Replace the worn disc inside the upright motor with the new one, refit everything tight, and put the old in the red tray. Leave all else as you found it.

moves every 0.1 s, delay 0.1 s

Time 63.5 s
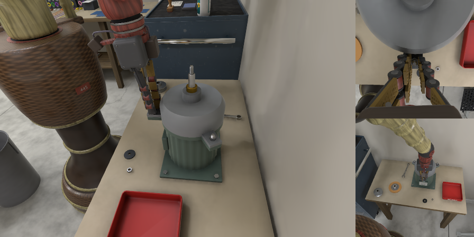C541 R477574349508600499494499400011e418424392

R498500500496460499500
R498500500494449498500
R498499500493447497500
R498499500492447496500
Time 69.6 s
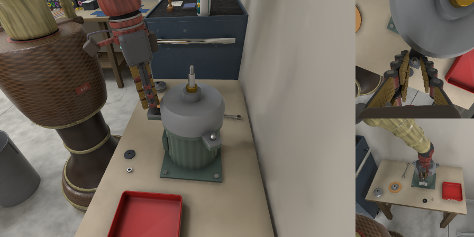C541 R477573349509600498526496403020e416425393

hold
R499499500
hold
hold
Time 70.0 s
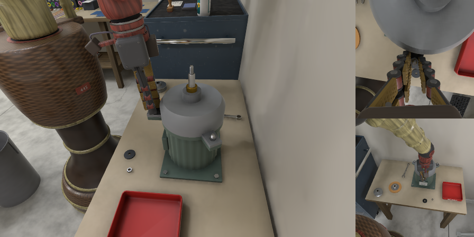C541 R477574349508600499511498401013e416425393

R499498501500500500496
R499498501500499499500
R499498501498481499500
R499498501495459499500
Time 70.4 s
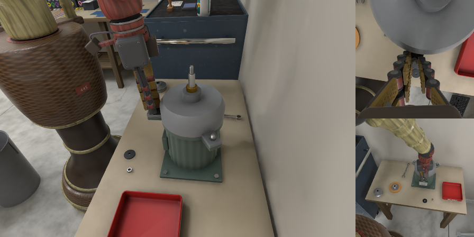C541 R477574349509600499511498401012e416425393

R499498501493448498500
R499498501493447496500
R498498501493446497500
R498498501491444500500
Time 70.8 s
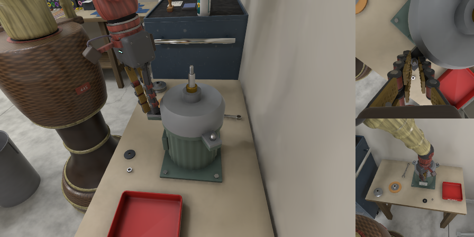C541 R477573349513599498569489429012e414425393

R498499501490443501500
R498499500491442501500
R499499500493442503500
R499499500493443506500
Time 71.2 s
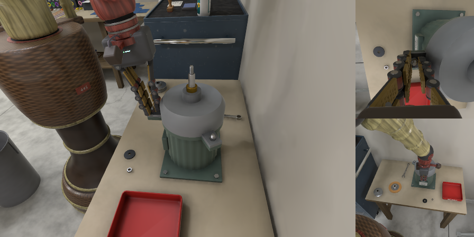C541 R477573349515599498599486503012e413425394

R499499500495457506500
R499500500498479503500
hold
hold
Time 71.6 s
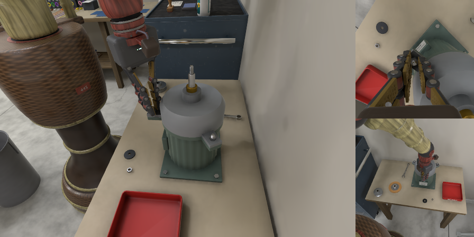C541 R477573349508600499580494560012e415427394

R498500499500501500510
R498500499500501500508
hold
hold
hold
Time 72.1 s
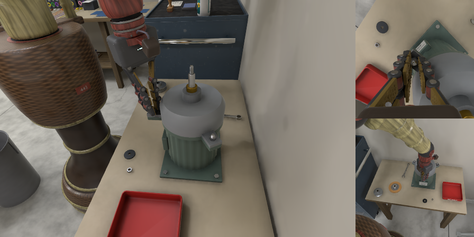C541 R477573349508600499580494560013e415427394

hold
R499498500500506499500
R499494500502526499500
R498491501504546499500
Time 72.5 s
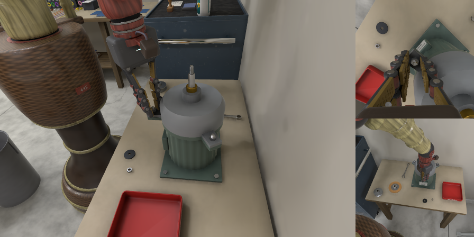C541 R477573349509600499584493554020e415427394

R497493500505556499500
R497496500505558499500
R498498500505558499500
R499498499505558499500
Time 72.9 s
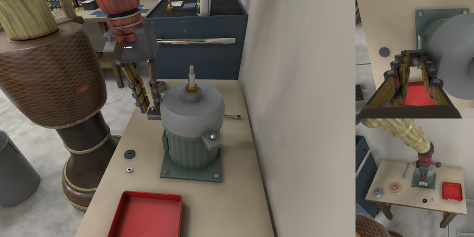C541 R476572350509600499597491477020e414425394

R500499499506558499500
R500500500506557499500
R501503500505557499500
R500505500505552499490
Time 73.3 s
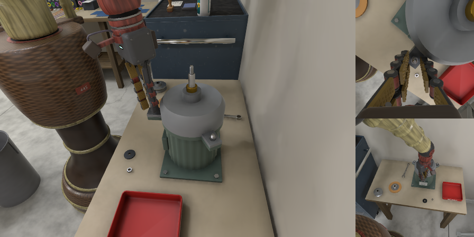C541 R477572349509600499539495408020e415425394

R499503500503533499500
R499500500
hold
hold
